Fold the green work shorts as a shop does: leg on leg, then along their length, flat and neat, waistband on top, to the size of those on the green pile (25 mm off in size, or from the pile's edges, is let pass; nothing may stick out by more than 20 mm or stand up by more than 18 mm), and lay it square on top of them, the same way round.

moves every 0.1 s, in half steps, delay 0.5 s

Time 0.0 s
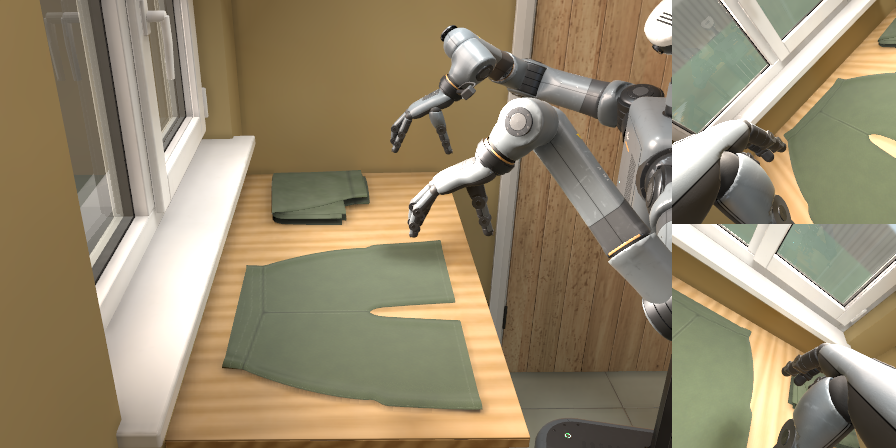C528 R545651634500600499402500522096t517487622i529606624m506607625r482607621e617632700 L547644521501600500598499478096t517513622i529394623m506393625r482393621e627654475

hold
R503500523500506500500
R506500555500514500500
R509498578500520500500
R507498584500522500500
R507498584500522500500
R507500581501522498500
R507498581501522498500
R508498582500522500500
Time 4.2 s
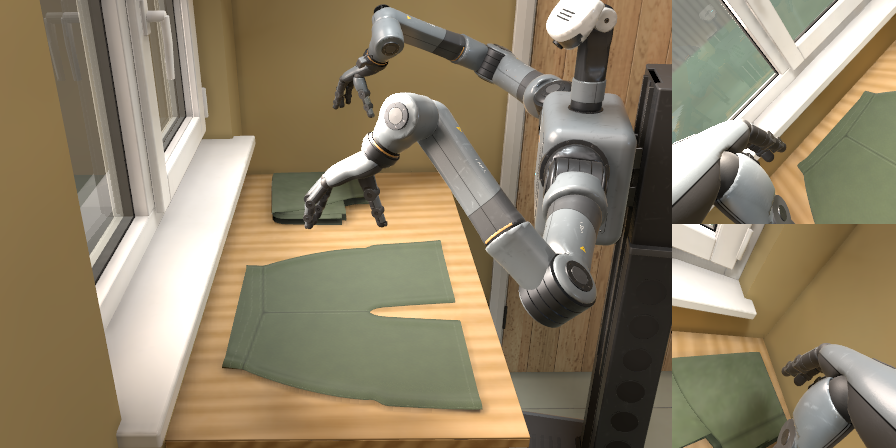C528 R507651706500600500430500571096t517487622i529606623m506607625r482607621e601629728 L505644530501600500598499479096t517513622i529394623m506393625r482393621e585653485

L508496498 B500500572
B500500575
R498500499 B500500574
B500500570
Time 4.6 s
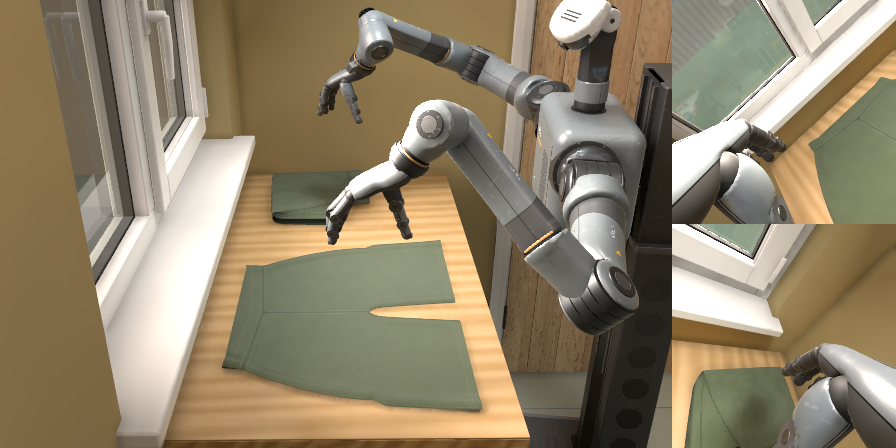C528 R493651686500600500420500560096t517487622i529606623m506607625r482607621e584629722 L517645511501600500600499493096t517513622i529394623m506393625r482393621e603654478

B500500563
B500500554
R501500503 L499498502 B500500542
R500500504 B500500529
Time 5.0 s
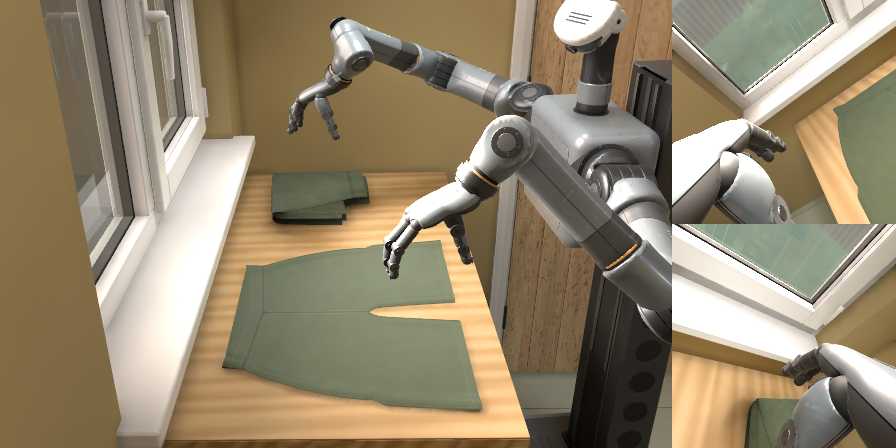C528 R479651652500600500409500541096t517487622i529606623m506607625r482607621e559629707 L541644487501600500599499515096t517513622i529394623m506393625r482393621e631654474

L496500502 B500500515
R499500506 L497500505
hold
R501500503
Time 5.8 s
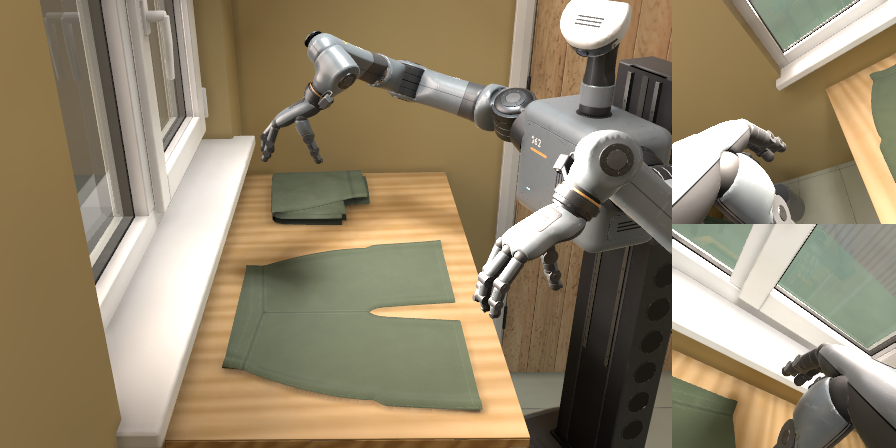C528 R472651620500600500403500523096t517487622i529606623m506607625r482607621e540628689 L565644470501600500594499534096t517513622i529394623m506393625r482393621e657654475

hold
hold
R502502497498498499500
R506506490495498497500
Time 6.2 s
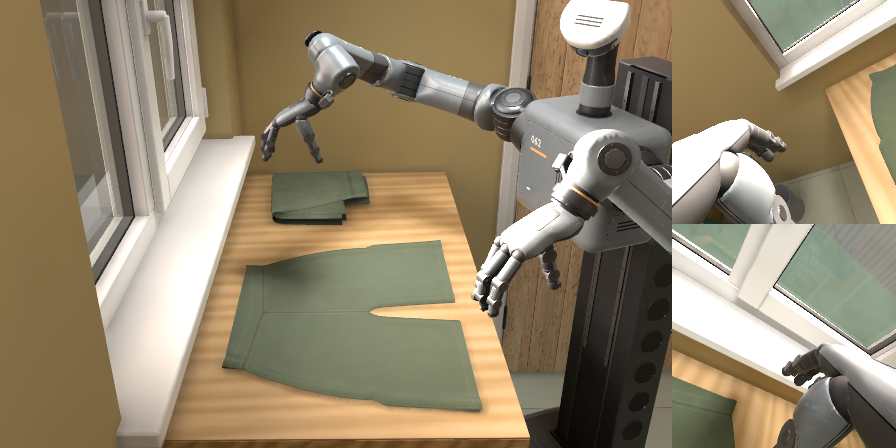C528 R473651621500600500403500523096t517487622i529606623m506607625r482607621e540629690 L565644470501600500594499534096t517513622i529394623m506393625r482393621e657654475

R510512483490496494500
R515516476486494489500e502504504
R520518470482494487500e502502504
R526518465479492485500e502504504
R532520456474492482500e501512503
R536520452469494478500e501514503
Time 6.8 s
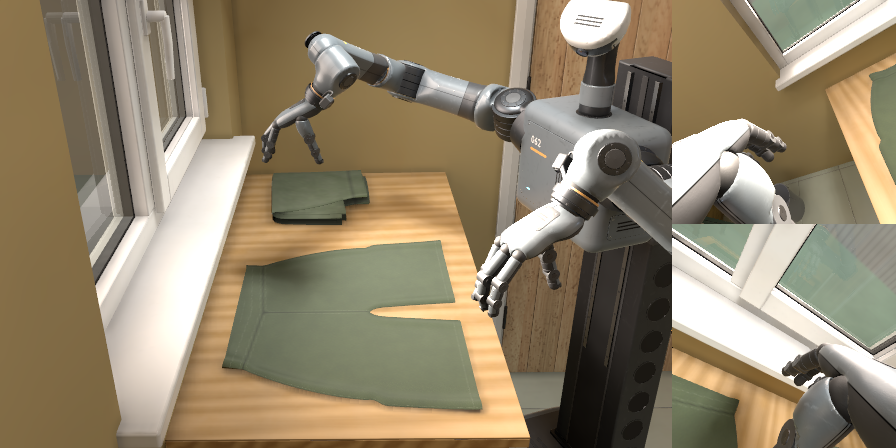C528 R474652619502600498402502522096t517487622i529606623m506607625r482607621e540629690 L565644470501600500594499534096t517513622i529394623m506393625r482393621e657654475

R540514447463494475500e505510508
R542508446459494471500e505514508
R546500444455498466500e505516508
R546490444452502464500e506514509
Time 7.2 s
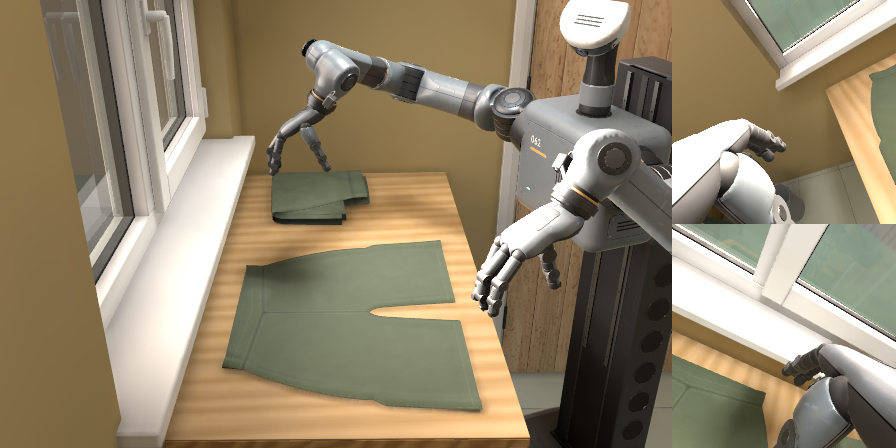C528 R479656611513598484402515515096t517487622i529606623m506607625r482607621e541631690 L565644470501600500594499534096t517513622i529394623m506393625r482393621e657654475

R543478444449504462500e506520509
R534468448446508458500e507522511
R524456454443514451500e505518510
R511446462443518447500e508520510
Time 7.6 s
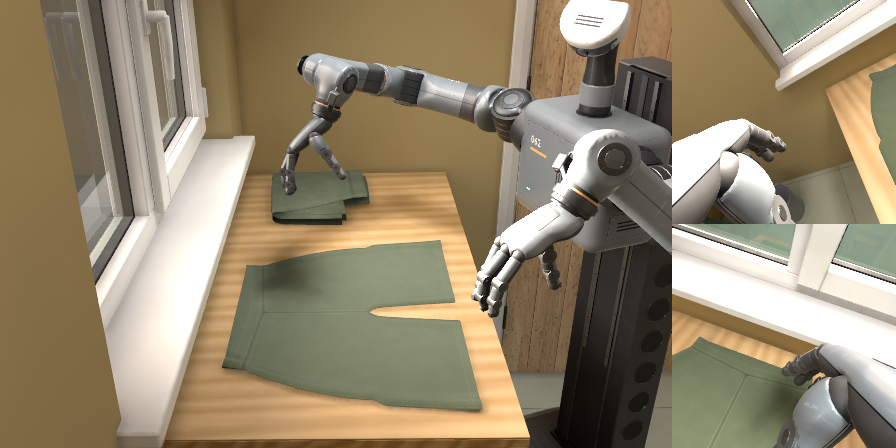C528 R488658599532585459407537503096t517487622i529606623m506607625r482607621e541634692 L565644470501600500594499534096t517513622i529394623m506393625r482393621e657654475

R496438472441522443500e508522510
R474436484440528440500e510522511
R453438500444534435500e514516516
R435444514446538432500e512520512
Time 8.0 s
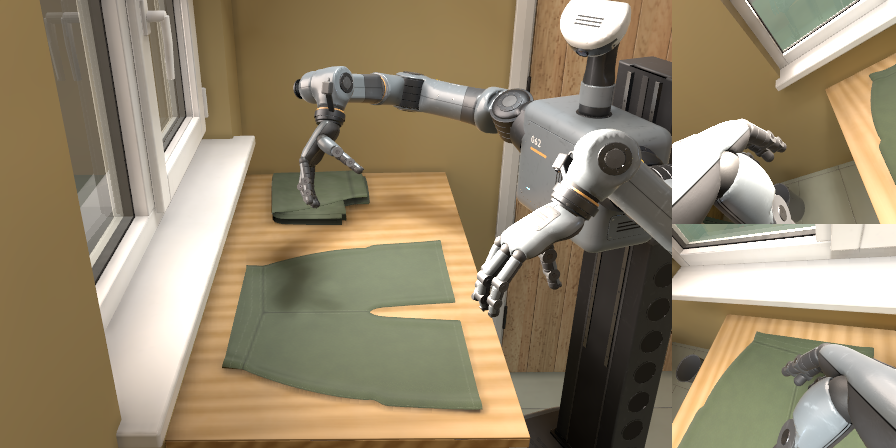C528 R498651586551550430422562488096t517487622i529606623m506607625r482607621e543638694 L565644470501600500594499534096t517513622i529394623m506393625r482393621e657654475

R417450529447540430500e517522515
R407448544445544429500e519512519
R406446558446548427500e521514520
R413434569444550426500e527504526
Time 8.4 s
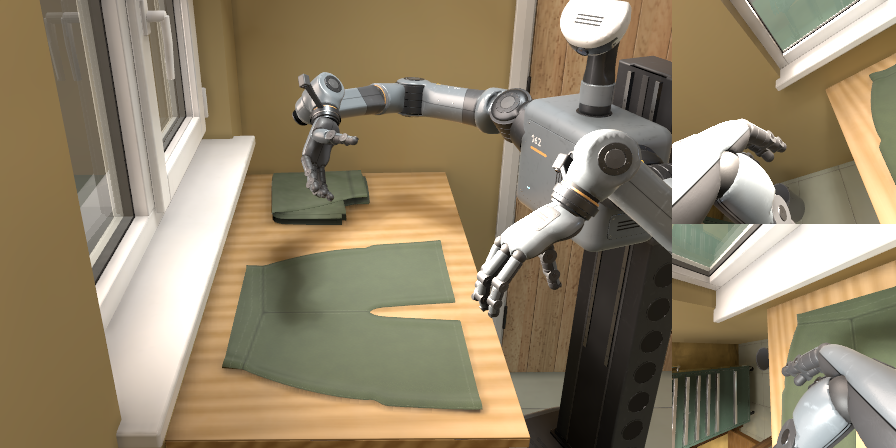C528 R495636580545493411450580468096t517487622i529606623m506607625r482607621e545641696 L565644470501600500594499534096t517513622i529394623m506393625r482393621e657654475

R431436575445550424500e532500529
R452456571452544421500e532496529
R469478563459540421500e533492527
R485510552466534421500e531488526
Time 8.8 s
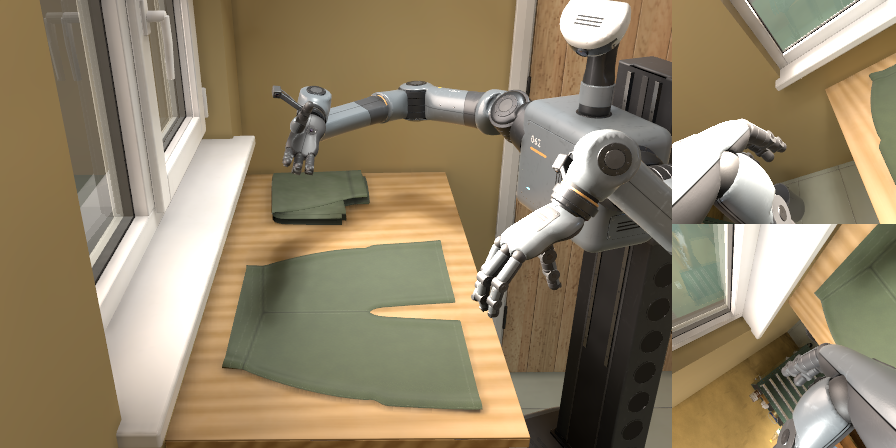C528 R475623588500444417481581445096t517487622i529606623m506607625r482607621e549645699 L565645470501600500594499534096t517513622i529394623m506393625r482393621e657654475

R501538540472530420500e527486521
R511566535477528415500e526492518
R518590532480524413500e519492514
R522608532482524414500e516496512
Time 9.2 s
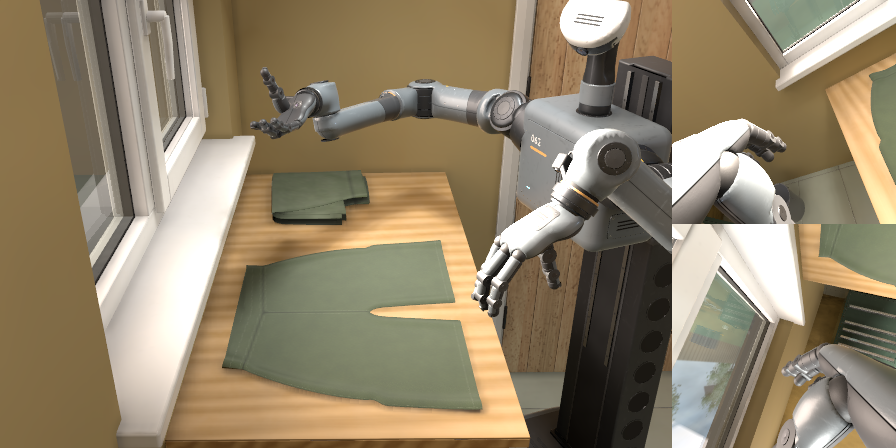C528 R459611605440437452499561421096t517487622i529606623m506607625r482607621e555643705 L565644470501600500594499534096t517513622i529394623m506393625r482393621e657654475

R527616533482524414500e517502510
R532614531483522417500e510502506
R540606527484522422500e509498505
R549600523487520426500e509500505
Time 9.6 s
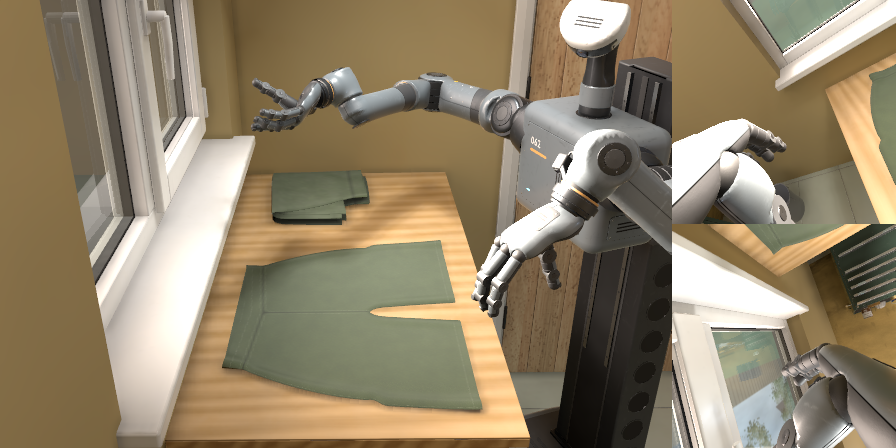C528 R458623615404479479512539409096t517487622i529606623m506607625r482607621e561641710 L565644470501600500594499534096t517513622i529394623m506393625r482393621e657653475

R554582519490518433500e509500505
R556570516493516439500e507500504
R557558511495512447500e509502505
R553546509495510455500
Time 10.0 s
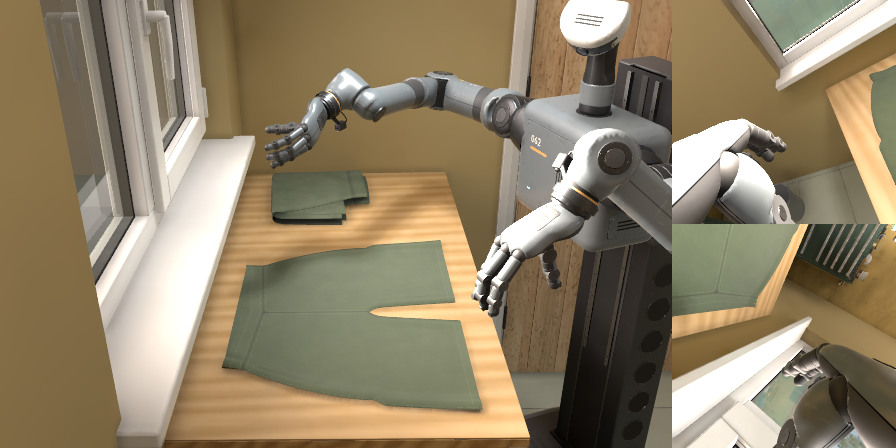C528 R465650622408539493514517403096t517487622i529606623m506607625r482607621e564642711 L565644470501600500594499534096t517513622i529394623m506393625r482393621e657654475

R548538506496508460500
R541528506499506467500
R533520504500506474500
R522512502499504483500
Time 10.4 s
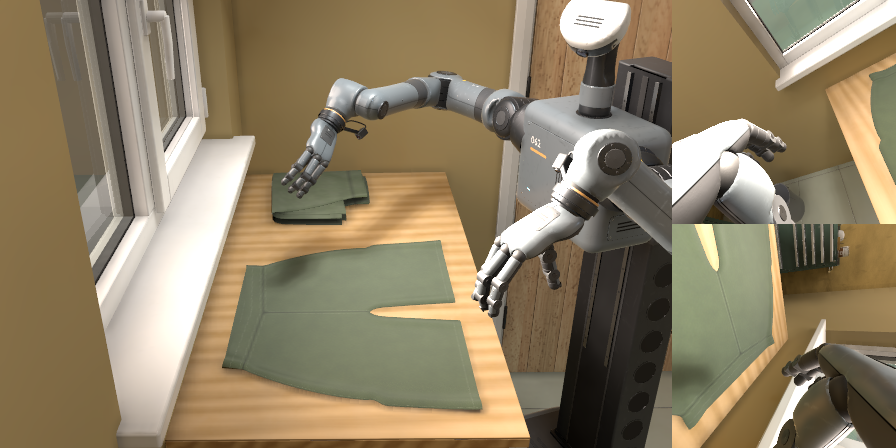C528 R477669626437577499507504400096t517487622i529606623m506607625r482607621e567642713 L565644470501600500594499534096t517513622i529394623m506393625r482393621e657654475

R512506500499502490500
hold
hold
R500500500
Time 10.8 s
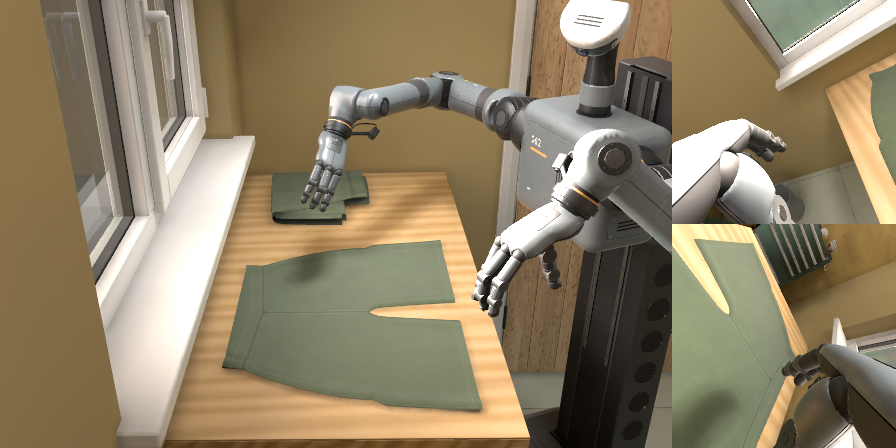C528 R488677627460592500502501400096t517487622i529606623m506607625r482607621e568642713 L565644470501600500594499534096t517513622i529394623m506393625r482393621e657654475

hold
Rt500502501i500498501m500497500r500497500 L497504501t500498501i500502501m500503500r500503500
R496502500t500508502i499492501m500492500r501492500 L482522510500504500500t500492502i499508501m500508500r501508500
R489504498t500511501i499489501m500488500r501488500 L465542519500506500500t500489501i499511501m500512500r501512500
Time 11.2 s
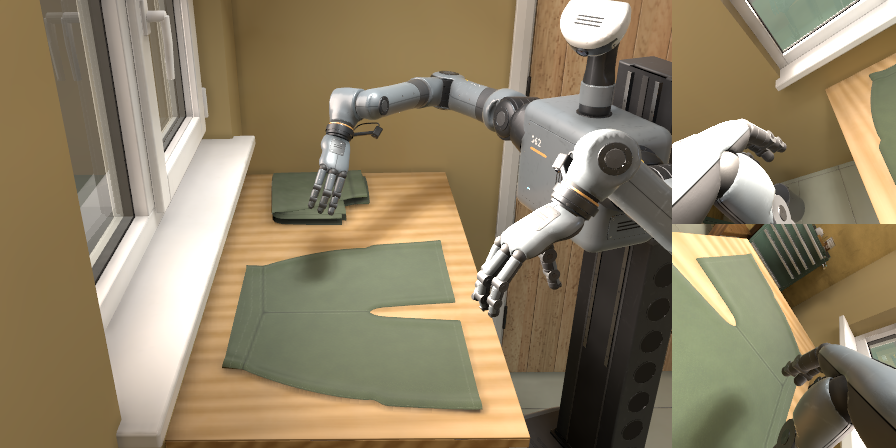C528 R491679628466594500500500400096t517487622i529606623m506607625r482607621e568642713 L565644470501600500594499534096t517513622i529394623m506393625r482393621e657654475

R485506498501498498500t500510501i499488500m500488500r501488500 L455552524500508500500t500489501i499512500m500512500r501512500
R485508498499498497500t500511500i499489500m500488500r501488500 L453556527499508502500t500488500i499511500m500512500r501512500
R487508499499500497500t500512500i499488500m500488500r501488500 L453556530499510502500t500488500i499512500m500512500r501512500
R488508500499500497500t500512500i499489500m500488500r501489500 L454556533502510501500t500488500i499511500m500512500r501512500
R487506499501500498500t500505500i500495500m500495500r500495500 L455556536502510501500t500496500i500503500m500501500r501506500
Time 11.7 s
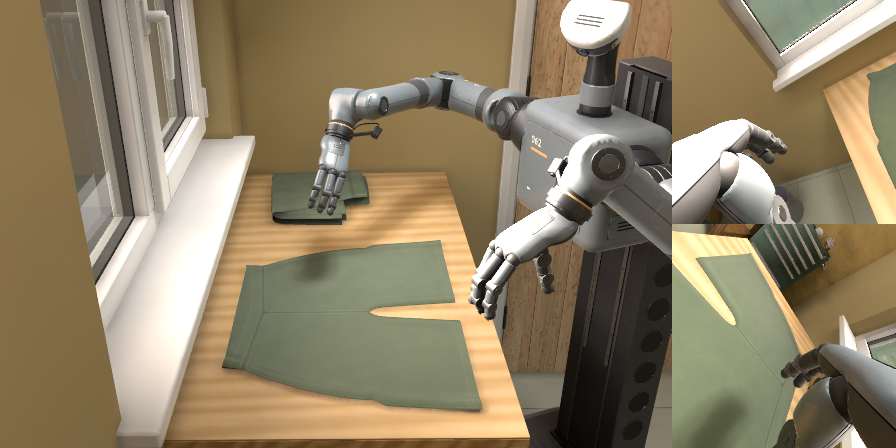C528 R490679627466594500500500400088t517494624i528598625m506600625r483599621e567642713 L561649472501600500595499532088t517506624i528402625m506401625r483401621e656654475

R485508498501498498500t500504500i500496500m500496500r500496500 L455556538499512502500t501484499i499509500m500504500r500504500
R482508498499498497500t500503500m500498500 L458554542499514502500t500498500i500502500
R484508500499500497500t500505500i500496500 L461550544501514503500t500492499i500506499m500505499
R485510498499500497500t500501500i500499500 L464546548501514503500t499504500i500498500m500502500
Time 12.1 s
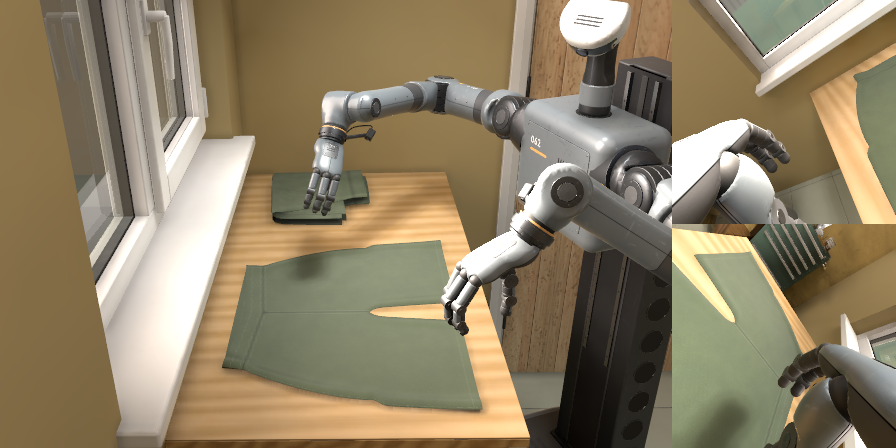C528 R487681627468595499501500400059t517508624i527583625m506584625r484584621e564645711 L551661479501600500597499525059t517491624i527417625m506416625r484416621e654654474

R485508498499500497500t500504500i500498500m500498500 L469544551500514500500
R485510498500500496500t499500500i500501500m500499500 L477538554500516500500
R485510498 L483534555502518501500
R485512498501498498500t500499500m500501500 L491528560502518501500
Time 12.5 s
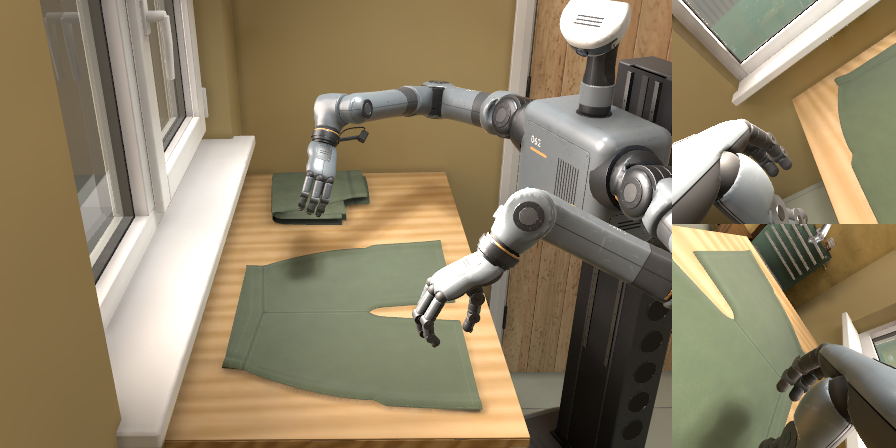C528 R483683627470595499502500400051t517513624i527579625m506581625r484580621e561647709 L542673488500600500599500515046t517483624i526422625m506419624r484420621e649655474

R485510498499498497500t500499500 L496520563499518502500
R485510498499500497500 L499518570499520502500
R485512498500500496500 L499516574500522500500
R485512498 L499516582500524500500
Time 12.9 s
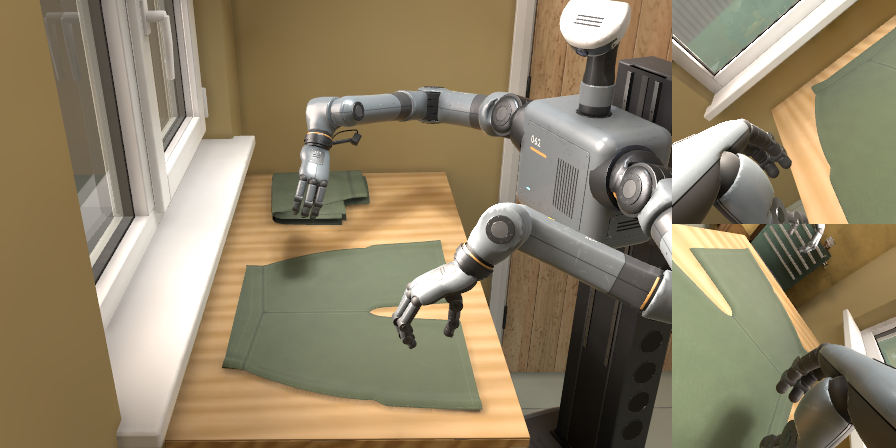C528 R480685626473596499502500400048t517514624i526579625m506579625r484580621e558650706 L536682500501600500600499503049t517486623i527420625m506420625r484420621e643659474

R485512498499498497500 L499514586500524500500
R485512498499498497500 L499512591501526498500
R486514496500500496500 L499512593500528500500
R485514498 L500512596502528501500
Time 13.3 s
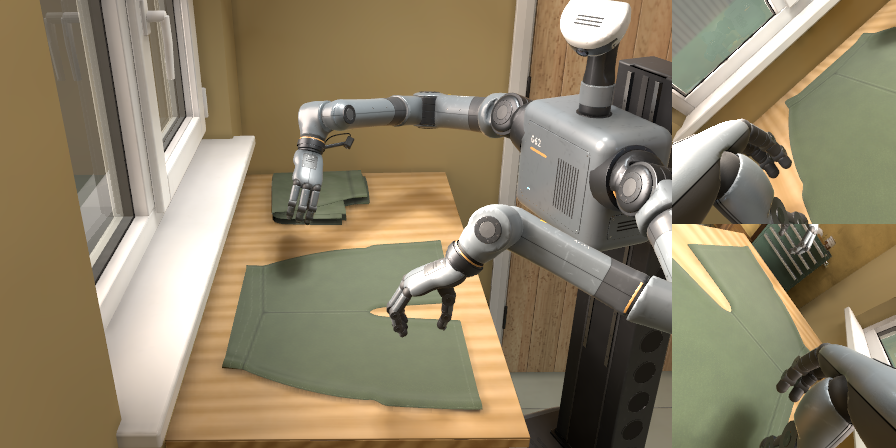C528 R477688625475597499503500400050t517514624i527579625m506580625r484580621e555653703 L536686515500600500599500488050t517486623i527420625m506420625r484420621e639663475

R485512498499498497500 L499510598502528501500
R486512496500498496500 L499510598500528500500
R485512498 L498510599501528498500
R487514499501500498500 L499510598503528499500
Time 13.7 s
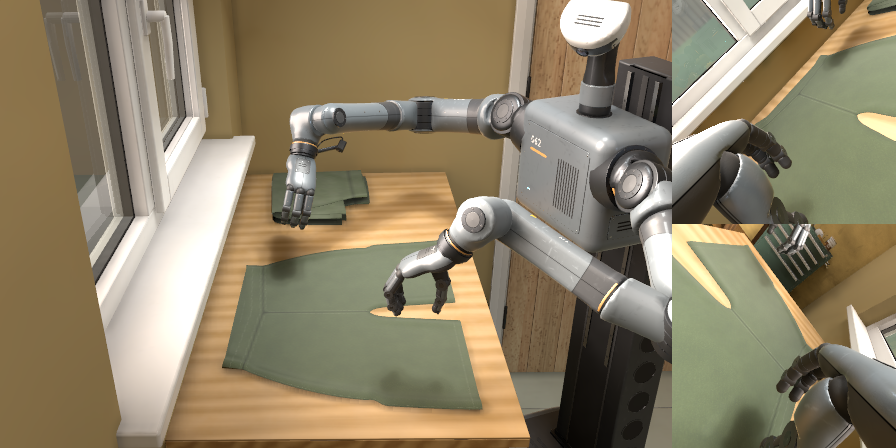C528 R474691625478598499504500400050t517514624i527579625m506580625r484580621e552655700 L536689535500600499595500469050t517486623i527420625m506420625r484420621e629667477

R487514499499498497500 L501510594502526501500
R488514497500498496500 L500510592500526500500
R488514497 L501510590500526500500
R486514496499500497500 L505510588502526501500
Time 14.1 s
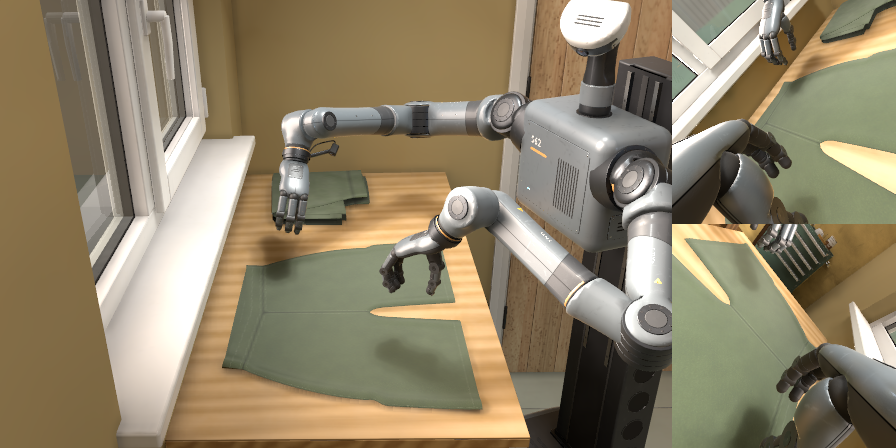C528 R471693624481598499505500400050t517514624i527579625m506580625r484580621e549657697 L536692556500600499586499449050t517486623i527420625m506420625r484420621e616672483

R488514497500500496500 L511508589502526501500
R489512498 L515506587500526500500
R489514498499498497500 L520506587500526500500
R489516498500498496500 L522506586502526501500
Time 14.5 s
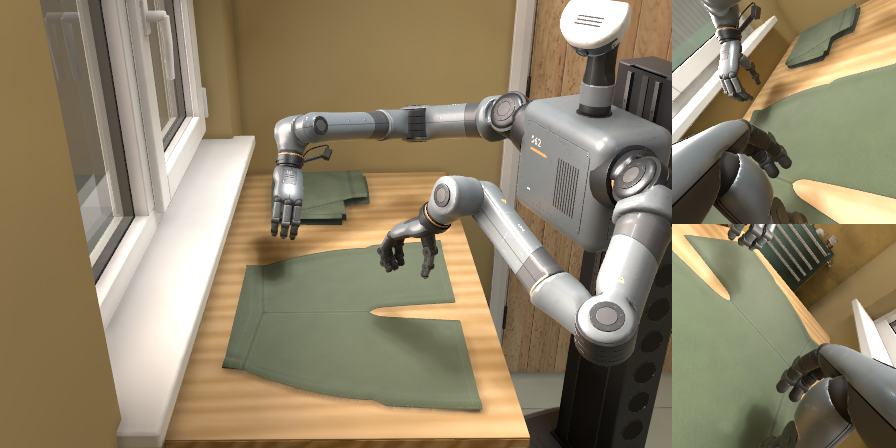C528 R468697624483599499506500400050t517514624i527579625m506580625r484580621e547658694 L536694577500600499574499433050t517486623i527420625m506420625r484420621e602675491

R488514497 L522508584502526501500
R489514495499500497500 L524508583500526500500
R489514498500500496500 L524508580500524500500
R491514499 L523508577502524501500
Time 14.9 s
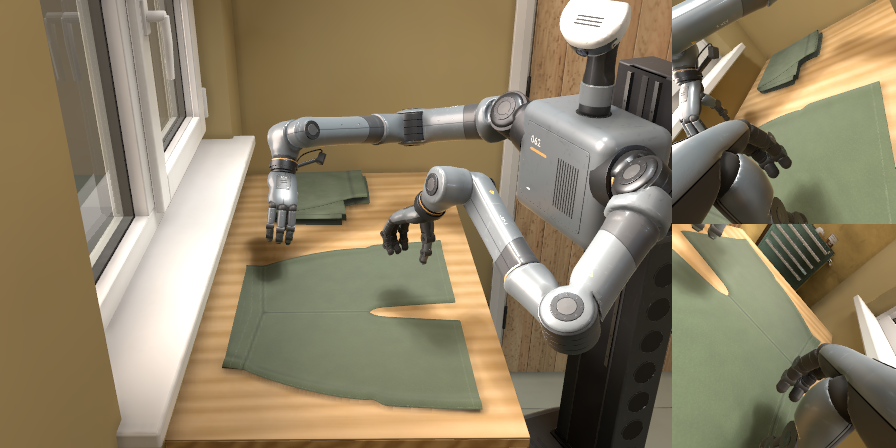C528 R465700623486599499507500400050t517514624i527579625m506580625r484580621e544660690 L539696596500600499559499420050t517486623i527420625m506420625r484420621e591676501

R492514498501498498500 L523508573503522499500
R492514498499498497500 L523510570501522498500
R490512496499500497500 L519512565500520500500
R490512496501500498500 L516514562502520501500
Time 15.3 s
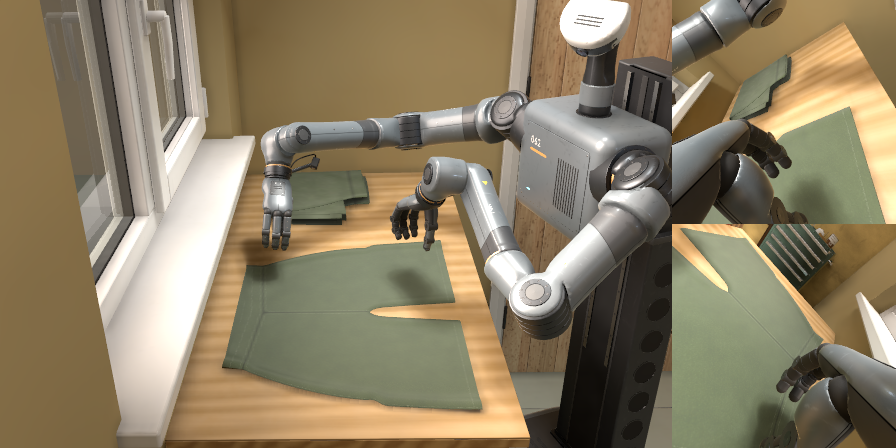C528 R463703622489599499507500400050t517514624i527579625m506580625r484580621e542661686 L544697614500600499543499410050t517486623i527420625m506420625r484420621e583676512

R492514498502498497500 L514518558502518501500
R494514499 L512526554500518500500
R494512499499500497500 L509534550500516500500
R494512499499500497500 L509540547500514500500
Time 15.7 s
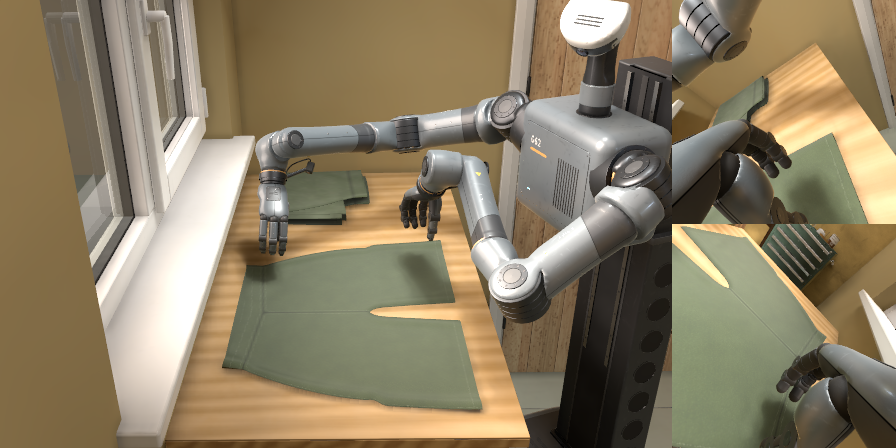C528 R461706622491600499508500400050t517514624i527579625m506580625r484580621e540661683 L549700630500600499527499404050t517486623i527420625m506420625r484420621e577675523

R494510499 L507540542502514501500
R497506498501500498500 L504524524
L503508507
hold
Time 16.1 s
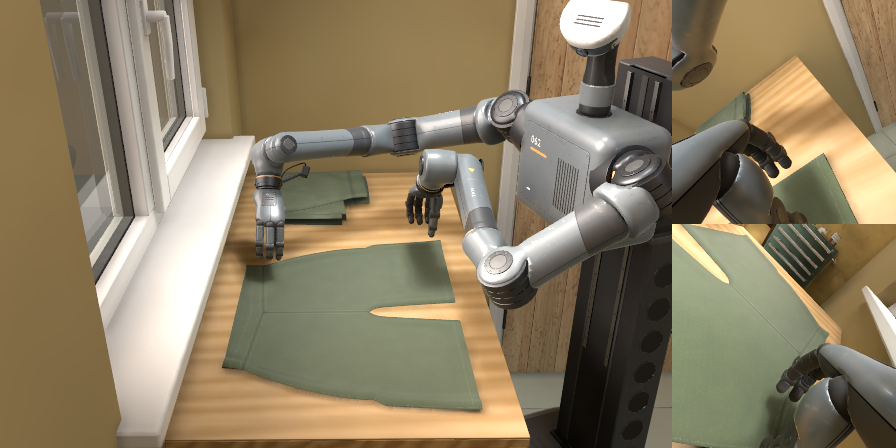C528 R459709622494600499509500400050t517514624i527579625m506580625r484580621e538662680 L552705642500600499514499401050t517486623i527420625m506420625r484420621e575675533

hold
R500508500 L500510500
R500518500 L502520501
R501524498 L502524501
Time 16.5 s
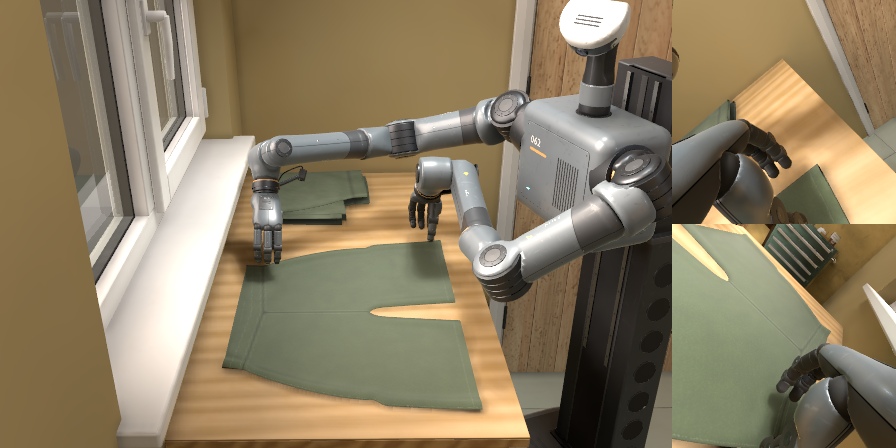C528 R459711621495600500509500400050t517514624i527579625m506580625r484580621e538662678 L553711648500600500507500400050t517486623i527420625m506420625r484420621e575676538

R499524497 L502522501
R501522498 L501522503
R500520500 L501520503
R500514500 L502514501
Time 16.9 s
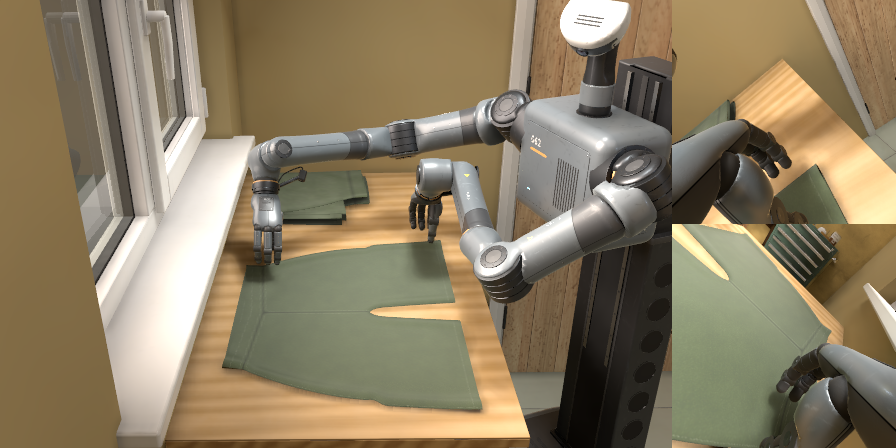C528 R459713621495600500509500400050t517514624i527579625m506580625r484580621e538663677 L553713648500600500508500400050t517486623i527420625m506420625r484420621e575677538

hold
hold
hold
hold
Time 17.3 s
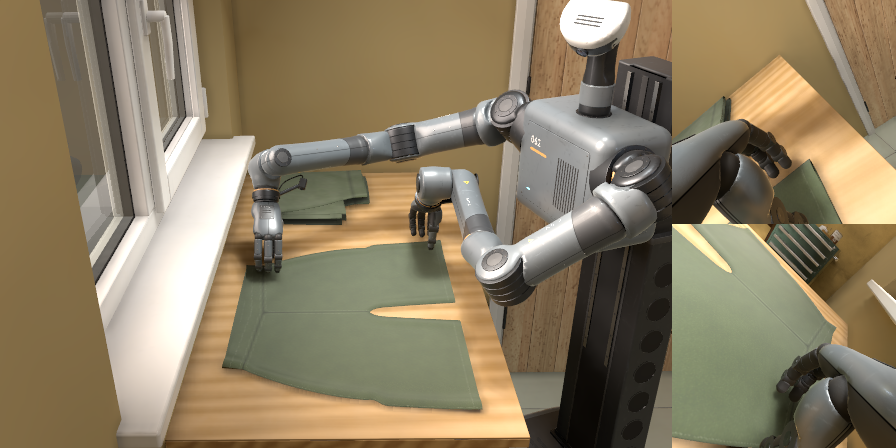C528 R459718621495600500509500400050t517514624i527579625m506580625r484580621e538665676 L553718648500600500508500400050t517486623i527420625m506420625r484420621e576678538

hold
R500498500
R498498499
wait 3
R502504501 L500502500
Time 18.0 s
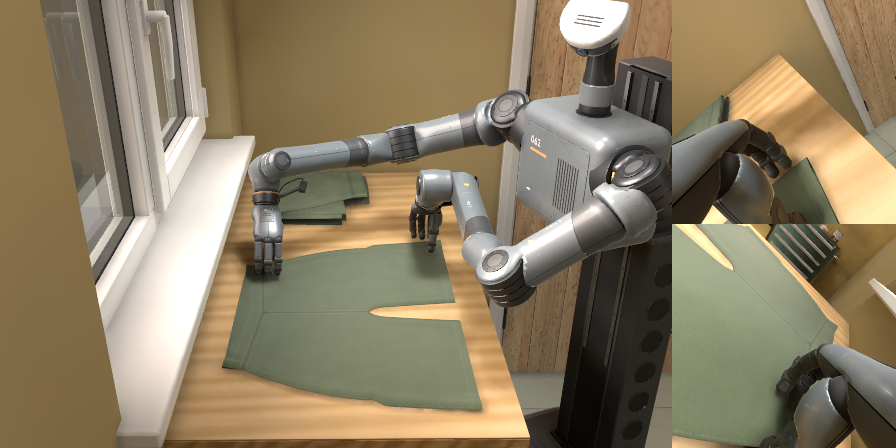C528 R459719621495600500509500400050t517514624i527579625m506580625r484580621e538665676 L553718648500600500508500400050t517486623i527420625m506420625r484420621e576679538

R502506501 L500506500
R500504500
hold
L500500500
hold
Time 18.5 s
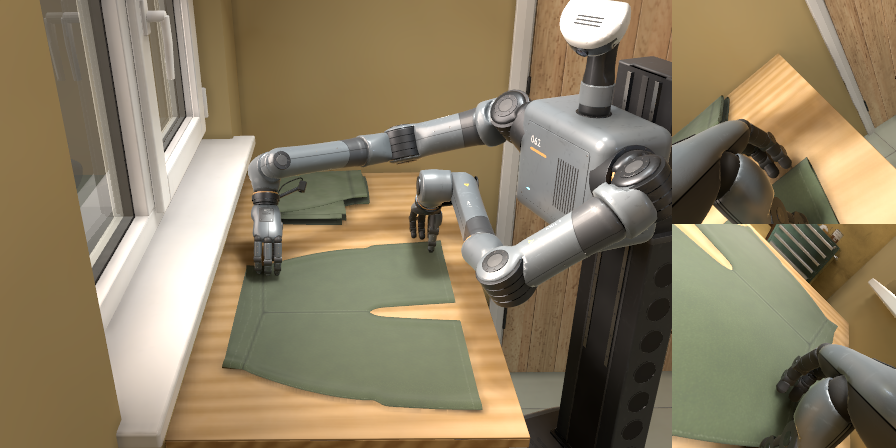C528 R458719621495600500509500400050t517514624i527579625m506580625r484580621e538665676 L553719648500600500508500400050t517486623i527420625m506420625r484420621e576679538

R500500500
R500504500 L500504500
R500508500 L500508500
hold
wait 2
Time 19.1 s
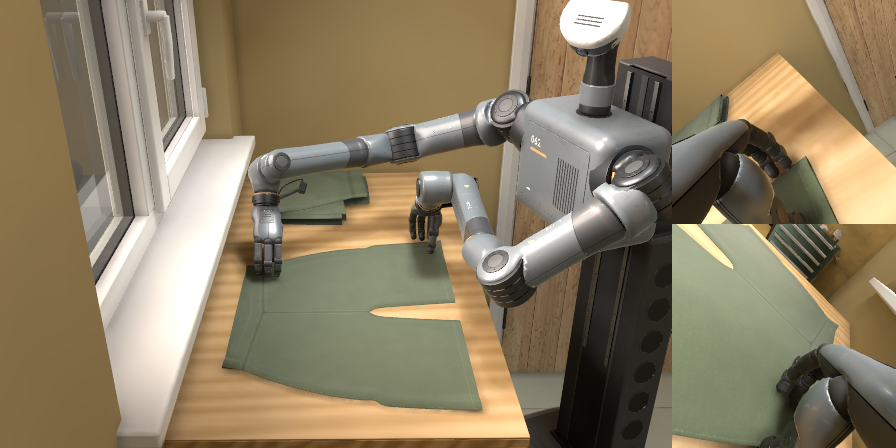C528 R458719621495600500509500400050t517514624i527579625m506580625r484580621e538665676 L553719648500600500508500400050t517486623i527420625m506420625r484420621e576679538

Ri500501500
Lt500501500
L500502500
R500504500 L500506500
R500506500 L500508500
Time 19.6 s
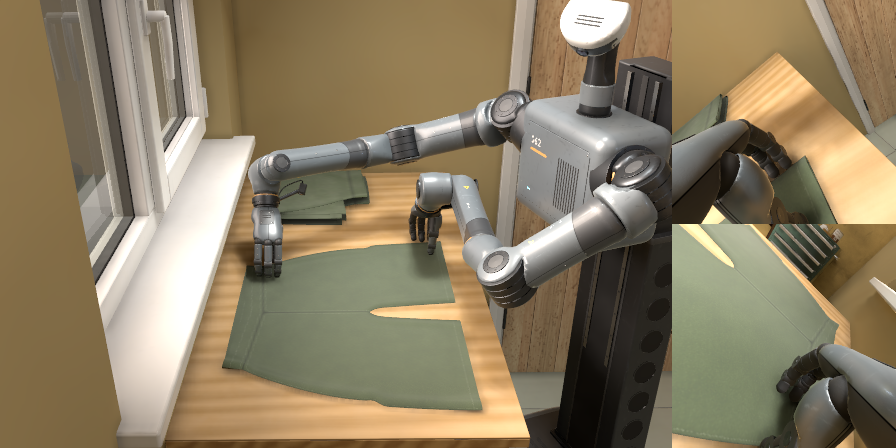C528 R458720621495600500509500400050t517514624i527580625m506580625r484580621e538665675 L553720648500600500508500400050t517486623i527420625m506420625r484420621e577679538

hold
Lt501500500
Rm500499500
hold
R500506500498500499500t500506500i499495500m500494500r501494500 L499506497498500499500t501494501i499506500m500506500r501506500
R500504500492500498500t500511500i499489500m500489500r501489500 L500504500494500499500t501489500i499511500m500511500r501511500
R500504500490498496500t500507499i500496500m500498500r501494500 L500504500492500498500t501493500i500504500m500502500r501506500
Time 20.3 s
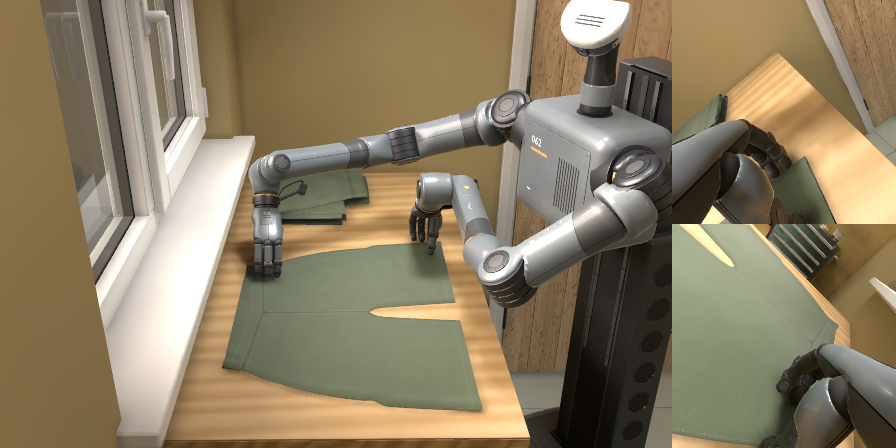C528 R458720621495600499509500400050t517514624i527580625m506580625r484580621e538666675 L553721649499600500508500400051t516487623i527420625m506420625r484420621e577679539

R498504499t502521495i499488498m500494498r500495500 L500506496t502478496i499512498m500505499r500505500
R500506493t504535489i499482495m500491497r500496500 L498506492t503467489i498520495m500509497r500504500
R501504491t504535488i498480495m500489497 L499506490t503466487i498522494m500512496
R500500493t502522491i499485496m500490498r500495500 L499504490t502478490i499516495m500511497r501506500
R499500495t500508497i499490497r501494500e497492501 L500500493t501492498i499508498m500506500r501506500
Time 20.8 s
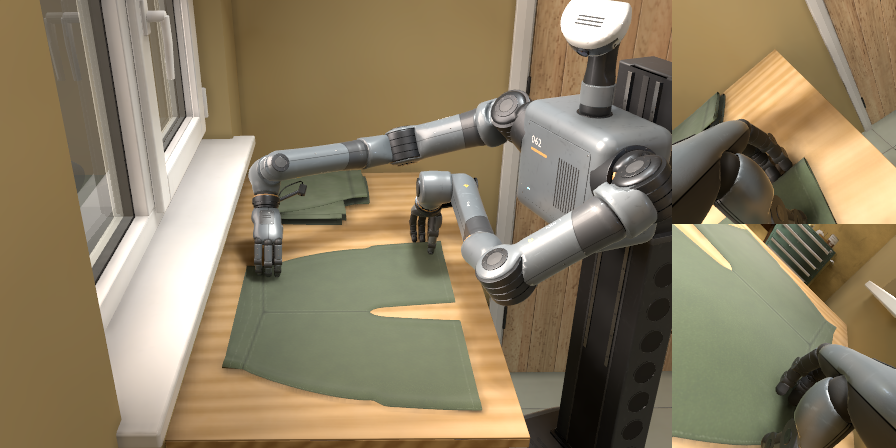C528 R459720621496600495509495401037t516520624i526572625m506573625r485572621e538666675 L553720649500600496508496400037t517480624i526426625m506427625r485428621e576678540

R500500493t500503500i499493499m500496500r501494500 L501500494t501499501i500505499m500502501r501506500
R500500493t499498502i500496500m500498501r500495500 L500502493t500504503i500503500m500501501r500505500
R500502493t499495503i500497500r500496500 Lt500506503i500503500r500504500
Rt499494503i500498500m500499501r500496500 L499502497t499507503i500501501m500501501r500503500
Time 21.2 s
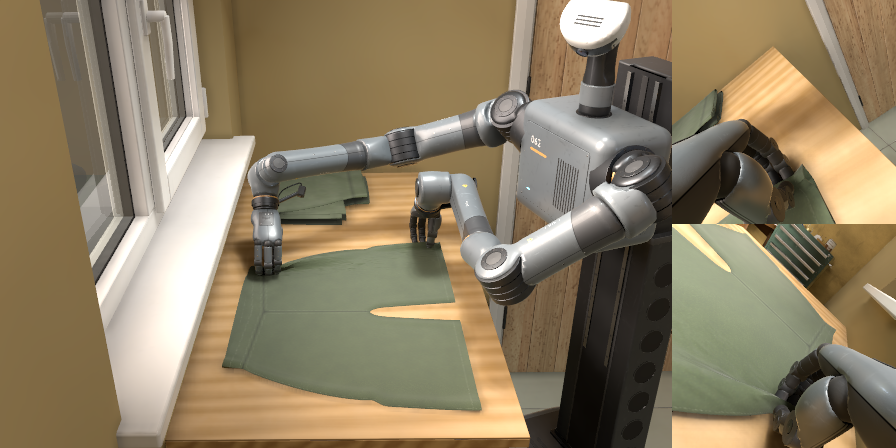C528 R459721619497600494509495401002t519545617i525562622m506565622r486568621e537666674 L553721647501600496507496400000t518454617i525439622m506436622r486433621e576678539

Rt499495502 Lt499506503i500500501m500500501r500503500
Rt499496502i500501501r500497500 Lt499505502i500499501
Rt499497501 Lt500504502r500502500
Rt500497501 Lm500501500r500502500
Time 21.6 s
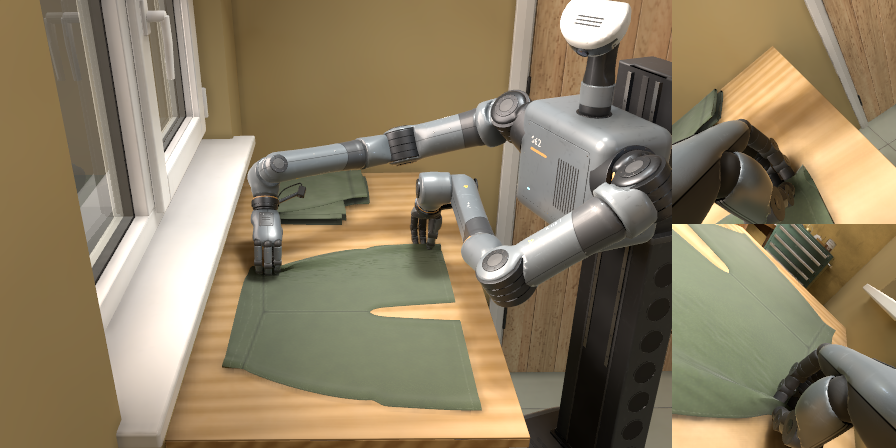C528 R459721618497600494509495401003t518542620i525560623m506562623r486561621e537665674 L553721646501600496507496400003t518458620i525440623m506438623r486439621e576679538

Rr500499500 Lt500503501
hold
Rt501508498i500496499m500497500 Lt501493498i500505499m500503499
R498502499t502521492i499489496m500493498 L499502497t502480492i499511496m500507498
R499502497t504531484i499482492m500490496r500499500 Lt504469485i499518493m500510496
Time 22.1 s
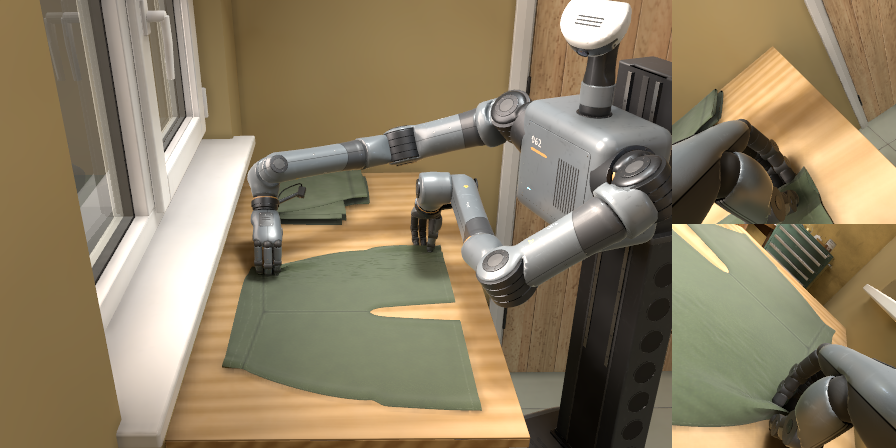C528 R459721618497600494509494401009t517535623i525559624m506562624r487557621e537665674 L553721646501600496507496400008t517464622i525440624m506439624r487443621e576678538

Rt504528485m500490496r500498500 Li499516493r500502500
Lt504473486i499517493m500508497
Lm500509497
Rt504528485i499482492m500490496 Lt505473486i499518493r500502499
Rr500499499 Li498519492m500509496
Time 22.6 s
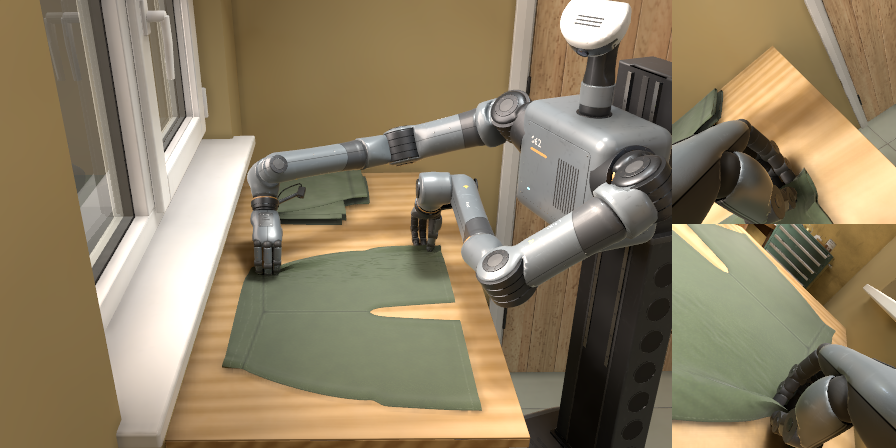C528 R459721618497600494510495401002t518540621i524558623m506560624r487557621e537665674 L553721645501600496507496400000t517459621i524443623m506442623r487443621e576678537

Rm500489496 Lt505472485m500510496r500502500
Ri498481492 Lr500502500
Rr500499500
Rt504529485 Lt505471485i498520492
hold
R499496497r500499500 L500492496502500501500r500501500
R500488493503502499500i498480492 L499478490t505470484i498520491m500510495r500502500
R500480488504502500500m500489495 L499466486504500500500m500511495
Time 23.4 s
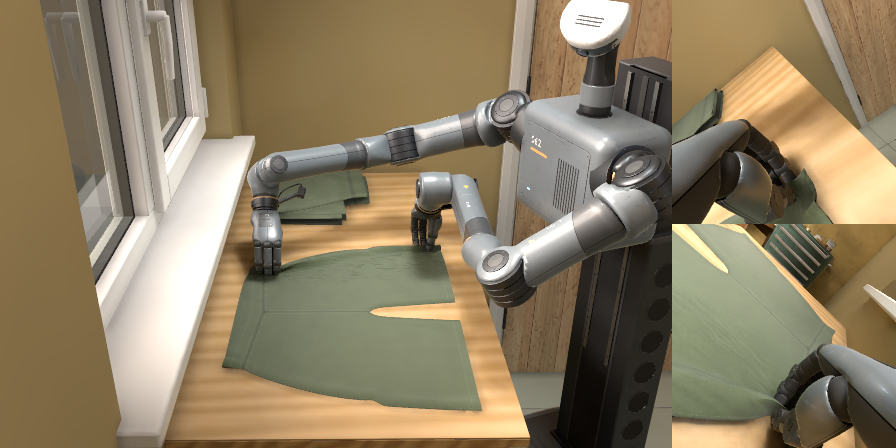C528 R459721618497600494509494401001t518541621i524558624m506559624r487554621e537665674 L553721645501600496507496400000t517458621i524443624m506443624r487447621e576678537

R502476485503500502500t504530484r500499500 L502460482504500500500i498521490
R500476484503500502500m500489495 L503458480504500500500
R500476484503500502500t504531484 L502456478
R500476481 L501456475503500499500
R500474481501500503500r500499500 L501458472504500500500
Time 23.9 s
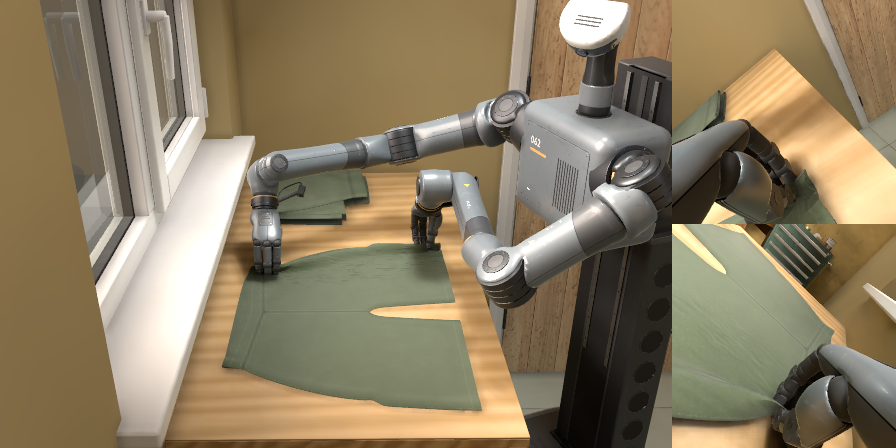C528 R458718616497600496509496400001t518540622i524557624m506559624r487553621e537665674 L553717644500600498507498400000t516458622i524443625m506444624r487448621e576678535

R501474479501500503500i498480491 L499458471
R501474479501500503500 L503458469503502499500
R501476479501502503500 L502458466503502499500
R501476479500502504500 L500460465
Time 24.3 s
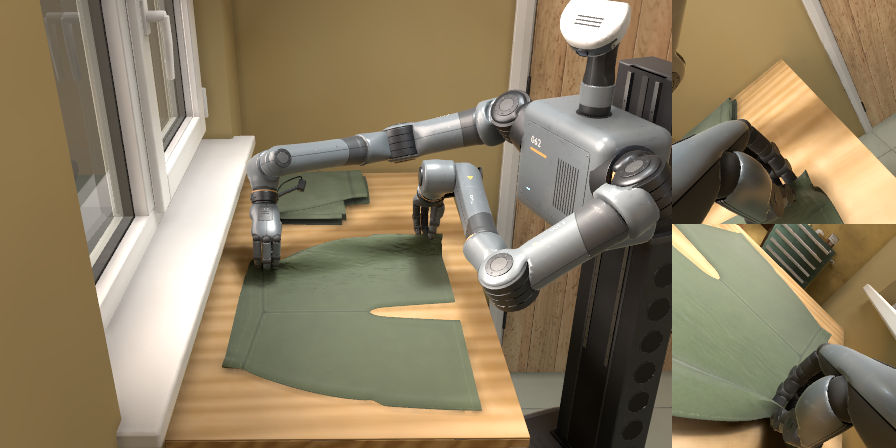C528 R459713613495600498509498400001t518540622i524557624m506558624r487553621e536663674 L553707639500600500508500400000t516458622i524443625m506444624r487449621e576676530

R502476478500502504500 L500460465502500501500
R502478478501502503500 L500462465
R499480478501502503500 L500466465501502498500
R499482478500502504500 L500470465501502498500
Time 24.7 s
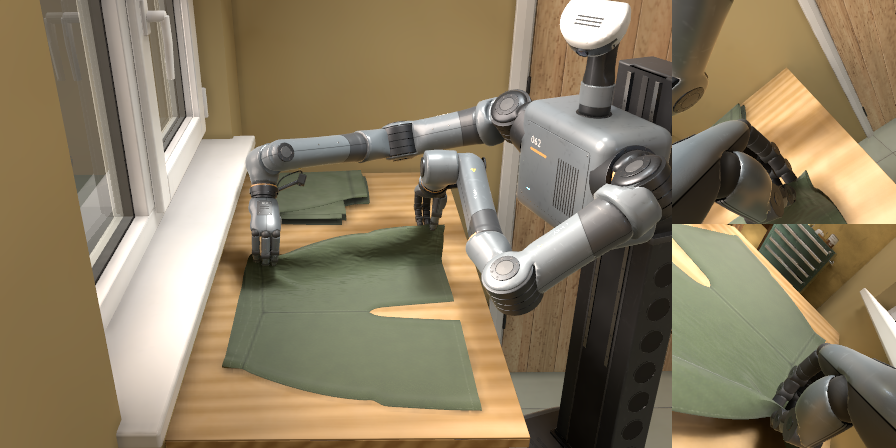C528 R459708608493600499508499400001t518540622i524557624m506558624r487552621e535662673 L553698632500600503507503400000t516458622i524443625m506444624r487449621e576674523

R501484479500502504500 L502472466
R502484482 L501474468
R501488487501500503500 L501484479500502500500
L501494491
